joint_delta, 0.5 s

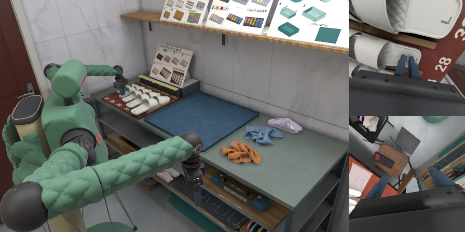R joints 21 114 -16 125 113 -83 26, 491 -552 276, 0 0 -100, 0 100 0, 110. L joints 73 117 -90 97 -85 70 -81, 320 957 42, 6 4 -100, -87 -49 -7, 11. Torso joints 592. Base. Camera 296 -1325 1043, 17 86 -49, 97 -23 -8

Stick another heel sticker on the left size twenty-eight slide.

R498500502500500500501500 L499500495501500494501503 B500500500
